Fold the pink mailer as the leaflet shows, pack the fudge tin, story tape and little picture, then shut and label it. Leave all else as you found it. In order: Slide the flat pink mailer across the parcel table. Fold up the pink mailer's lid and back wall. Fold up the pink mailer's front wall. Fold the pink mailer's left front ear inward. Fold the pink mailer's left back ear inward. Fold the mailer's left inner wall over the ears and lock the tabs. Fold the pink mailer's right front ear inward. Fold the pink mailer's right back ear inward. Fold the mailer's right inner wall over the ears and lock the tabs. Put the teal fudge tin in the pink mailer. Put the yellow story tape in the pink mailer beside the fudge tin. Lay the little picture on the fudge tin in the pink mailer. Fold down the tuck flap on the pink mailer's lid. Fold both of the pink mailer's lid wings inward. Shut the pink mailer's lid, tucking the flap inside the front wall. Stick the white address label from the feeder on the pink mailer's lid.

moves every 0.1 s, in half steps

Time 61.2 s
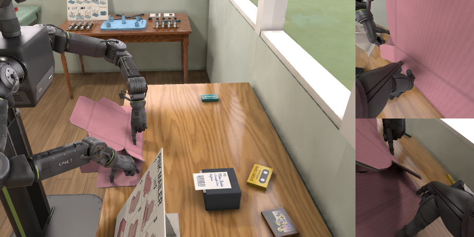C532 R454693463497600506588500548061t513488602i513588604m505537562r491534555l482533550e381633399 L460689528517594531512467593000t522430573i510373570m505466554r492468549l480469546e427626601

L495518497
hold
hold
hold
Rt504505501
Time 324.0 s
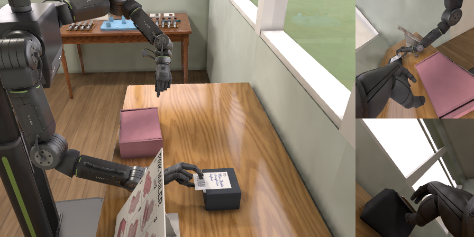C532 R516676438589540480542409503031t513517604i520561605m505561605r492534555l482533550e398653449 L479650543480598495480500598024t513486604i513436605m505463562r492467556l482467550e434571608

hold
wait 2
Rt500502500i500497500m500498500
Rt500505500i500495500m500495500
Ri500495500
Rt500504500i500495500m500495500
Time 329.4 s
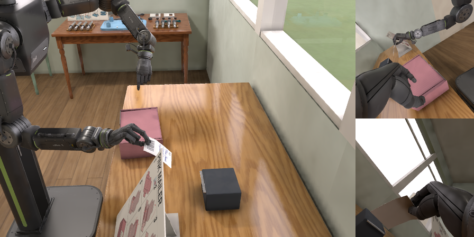C532 R476648453587540471542409500000t512532604i520541605m506541605r492536547l482535543e355655478 L457650560480598497490501599024t513486604i513436605m505463562r492467556l482467550e419572628

hold
hold
hold
hold
hold
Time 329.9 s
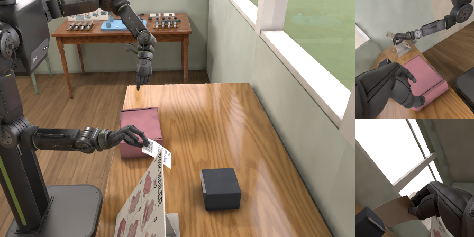C532 R475649452587540471542409499000t512532604i520541605m506541605r492536547l482535543e354655479 L457650559479598498490500600024t513486604i513436605m505463562r492467556l482467550e419571629

hold
hold
hold
Ri499496499
hold
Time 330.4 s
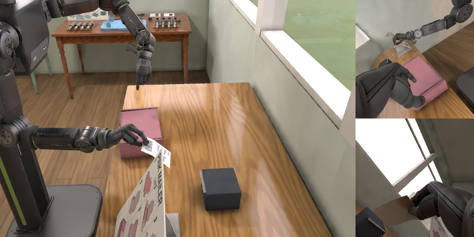C532 R475648452587540471542409499000t512533604i520542605m506541605r492536547l482535543e354655480 L457650560479598498490500600024t513486604i513436605m505463562r492467556l482467550e419571629

hold
hold
R497498507 L498500499
R486496542501498498500 L506502492500498500500
R474494581500496496500 L517504484
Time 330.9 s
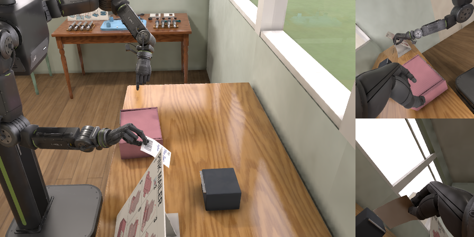C532 R475648453587540471542409499000t512532604i520542605m506541604r492536547l482535543e354655481 L457650560479598498490500600024t513486604i513436605m505463562r492467556l482467550e419572629

R464492611501496494500 L522506477500496500500
R460490625501494494500e456494568 L525506476
R459490627499494493500e454492558 L525506476500496500500
R459490627499494493500e454490545 L526506475501496498500
R459492627501494494500e458488537 L526506473501496498500
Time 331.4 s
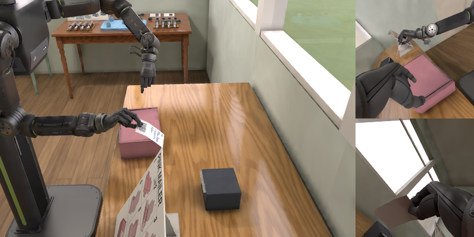C532 R467646479589536474538407501000t512532604i520542605m506541604r492536547l482535543e345653495 L462651555479598497488500599024t513486604i513436605m505463562r492467556l482467550e422574623

R459490627501494494500e461488526 L526508475501496498500
R459490627501494494500e467490513 L524508474500496500500
R461492628502494492500e477494502 L526508475500496500500
R461496623501494494500e486498491 L526506475500496500500
R462504615501494494500e499504479 L526508475500496500500
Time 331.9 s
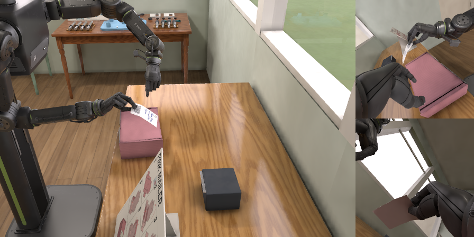C532 R459644505592532477533406501000t512532604i520542605m506541604r492536547l482535543e338651499 L468653550479598497485500599024t513486604i513436605m505463562r492467556l482467550e425577616

R470524590e509508467 L526508475501496498500
R479544563499496497500e521510457 L525506472501496498500
R489558532e531512450 L525506472501494498500
R494562513 L524506474
R497546501 L518504482
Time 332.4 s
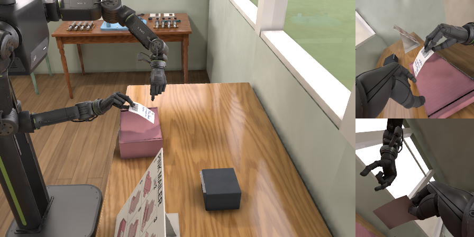C532 R455653518593530479531405502000t512532604i520542605m506541604r492536547l482535543e341653491 L474655544479598497482500598024t513486604i513436605m505463562r492467556l482467550e427581608

hold
Rt499510496i499497499
hold
hold
hold
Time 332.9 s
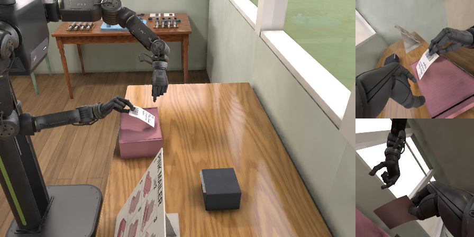C532 R455656518593530479532405502000t512533604i520542605m506541604r492536547l482535543e342653490 L475655543480598497481500598024t513486604i513436605m505463562r492467556l482467550e427581607

hold
hold
L498500499
R498498499
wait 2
R499506497498494499500 L496508480
R498512495494486499500 L494516462
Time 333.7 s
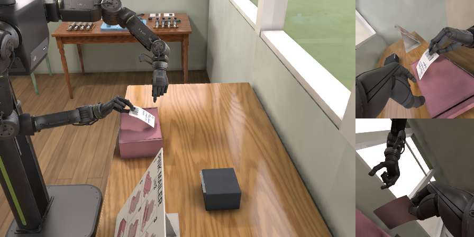C532 R455656518593530479532405503000t512533604i520542605m506541604r492536547l482535543e342653489 L475656543480598497481500598024t513486604i513436605m505463562r492467556l482467550e428582606

R497516492492482498500 L493524446
R497516492491482500500 L493524441
R495520493493486501500 L492526438
R491526496496492503500 L493526441
R489530499497496505500 L492526443
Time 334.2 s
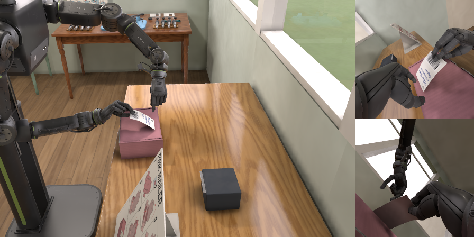C532 R455660517595530488531406511000t512533604i520542605m506541604r492536547l482535543e343654481 L474661531479598497482499598024t513486604i513436605m505463562r492467556l482467550e428587596

R487532498499500506500 L491526445
R487528498498500508500 L493526450
R487528498497500510500 L494526457
R489524499497500510500 L495526469
R491524500499500511500 L494526480e490534475
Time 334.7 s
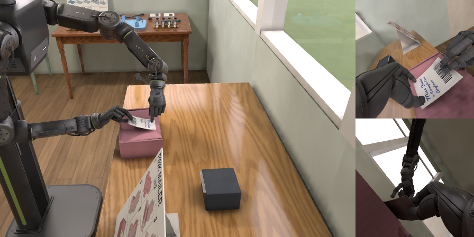C532 R453666517593535488537408512000t512533604i520542605m506541604r492536547l482535543e341653481 L473667521479598497482499598024t513486604i513436605m505463562r492467556l482467550e427592586

R491522500499500511500 L495526491e490536484
R491520500499500511500 L496524498e491536491
R493512501498500508500 L499522502
R496506500 L497518501
L497516501
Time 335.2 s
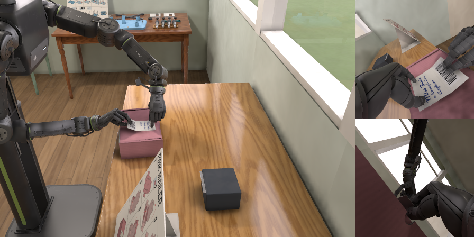C532 R452670517590541488543410513000t512533604i520542605m506541604r492536547l482535543e340653482 L473672519480598497482500598024t513486604i513436605m505463562r492467556l482467550e426599584

L497514501
L497512501
hold
hold
hold
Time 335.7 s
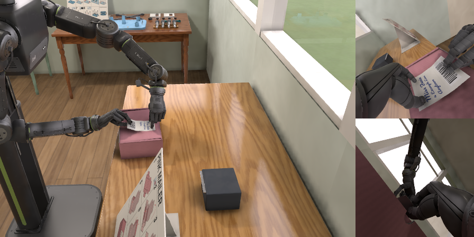C532 R451670517590541488543410513000t512533604i520542606m506541604r492536547l482535543e340653482 L473673519480598497482500598024t513486604i513436605m505463562r492467556l482467550e425600582

Rt500505498i500498499m499498499
Rt501500500i500501500m500499500
Rt500499500m500501500 Lt499499501
Rt500499500i500503501m501502500
Rt500498500i500504501m500503500 Li499499501
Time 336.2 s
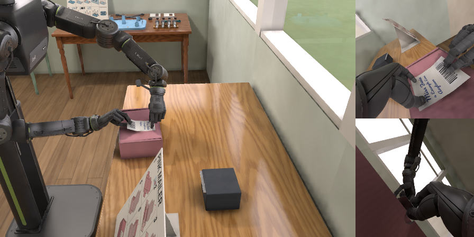C532 R451670517590541488543410513000t512530604i520542605m506542604r492536547l482535543e340653482 L473673519480598497482499598024t513486605i513436605m505463562r492467556l482467550e425600582

Rt500498500i500505501m500504500 Lt499499500
Rt500490500i500513500m500511500r500498502l500499503 Li499499500
Rt500489500i500512500r500499503
Rt500489500i501512500m499508501r500498506l500498505 Lt498498500i499498500
Rt500492500i500504499l500499503
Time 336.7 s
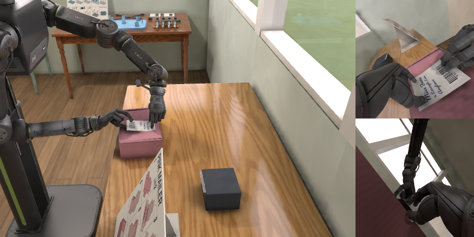C532 R451670517590541488543410513018t513523604i520554606m506553605r492535550l482534546e340653482 L473673519480598497482500598024t513486605i513436605m505463562r492467556l482467550e425600582

Rt500492500r500500503l500500503
Rt499492500i500499499r500500502l501500501
Rt499491501r500500502l501500502
hold
hold
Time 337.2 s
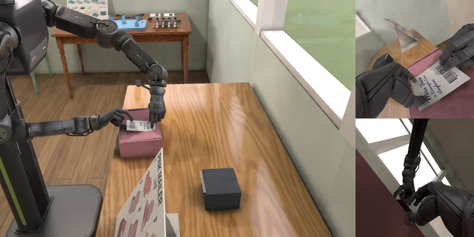C532 R451670517590541488542410513020t513521604i520554605m505554605r492534555l482533549e340653482 L473672519480598497482500598023t513485605i513436605m505463562r492467556l482467550e425600582

R492502498l500500501
R487500498
R483500498t499491501
R479498497 Li499498500
R479498497
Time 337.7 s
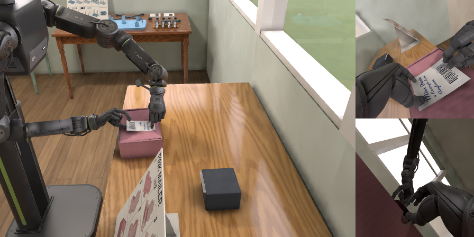C532 R449669517590541488543410513023t512519604i520554605m505554605r492534555l482533550e338652482 L473672519480598497482499598023t513485605i512436605m505463562r492467556l482467550e425600582

R476498495t500493501
R466496492 L497512501t498499500
R454492485t500495501 L496510500
R441480465e451478454 L485498499e503502526
R435466446t500498500e441468434 L470488497e506492547
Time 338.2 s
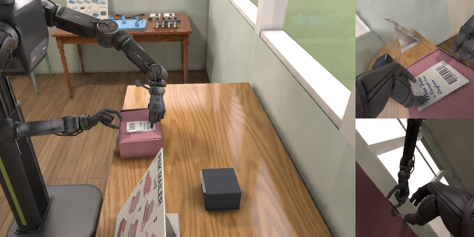C532 R441667513590542488543411513027t512515605i520554605m505554605r492534555l482533550e331650478 L472672519480598497482499598023t511485605i512435605m505463562r492467556l482467550e425600583

R429454430t500503500e432458425 L448488493
R426446424t500507499e429448426 L434492490
R424444423t500509499e430440424 L441508494497500501500t502501500i501501500
R429448426e439436428 L461520497
R450464447e458452449 L482522500
